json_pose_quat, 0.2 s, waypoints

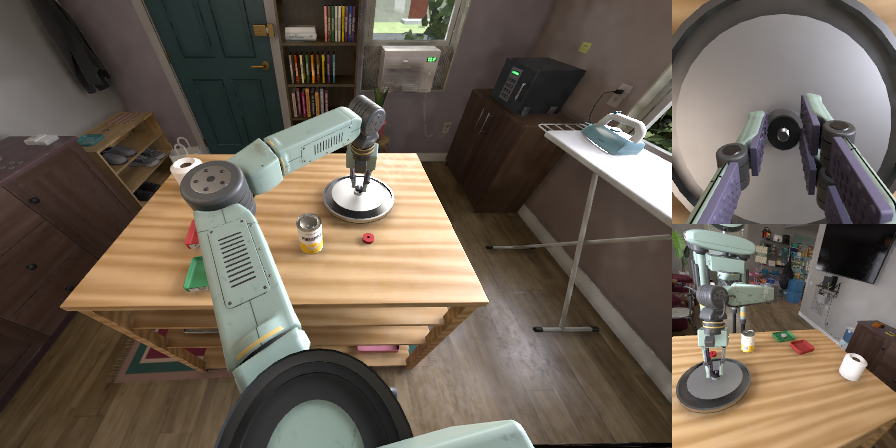R 818 -207 71, 25 -8 -96, -33 -94 0, 23. Base. Camera 235 -15 521, 67 -13 -73, -19 -98 0
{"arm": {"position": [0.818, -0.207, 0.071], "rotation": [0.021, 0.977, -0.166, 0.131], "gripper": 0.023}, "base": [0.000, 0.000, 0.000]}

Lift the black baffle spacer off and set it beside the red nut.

{"arm": {"position": [0.816, -0.208, 0.088], "gripper": 0.019}}
